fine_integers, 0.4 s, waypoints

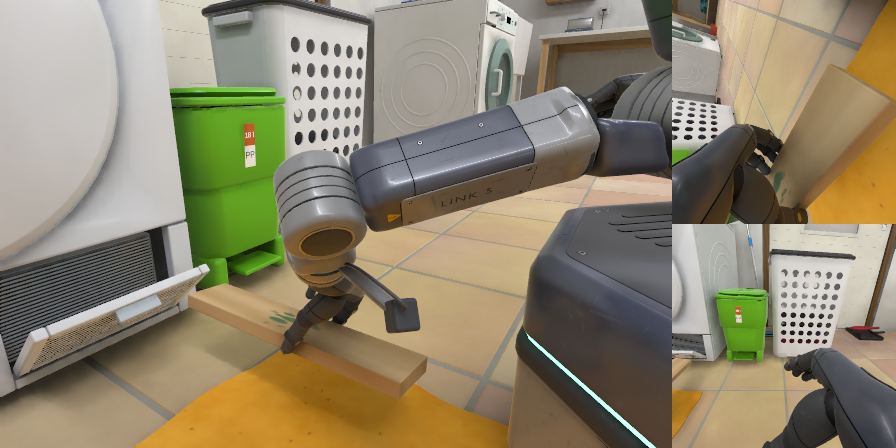R 366 -43 328, -5 66 -75, 87 40 30, 96, tips 15 -12 123, 21 106 124, 4 106 125, -13 107 122, -28 104 102. L 239 436 110, 31 42 -85, -70 71 9, 63, tips 15 -8 124, 22 -86 125, 4 -87 126, -13 -76 121, -27 -81 109. Camera -213 478 386, 94 -16 -29, -17 -99 -2
36562,-4320,32825,-12909,-22807,-8269,9600,1492,-1201,12307,2112,10562,12425,394,10631,12533,-1256,10666,12163,-2815,10435,10224,23857,43622,11006,-9661,24635,3935,6343,1513,-823,12449,2177,-8631,12534,397,-8702,12569,-1268,-7617,12134,-2733,-8108,10906

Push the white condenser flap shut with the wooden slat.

36557,-4340,32816,-12906,-22812,-8280,9600,1492,-1200,12307,2113,10562,12425,393,10631,12533,-1256,10666,12164,-2815,10434,10224,17597,48844,11650,-9626,24747,4336,4888,1815,-5513,11155,2074,-5693,12031,428,-7045,12281,-1272,-7543,12131,-2728,-8144,10914
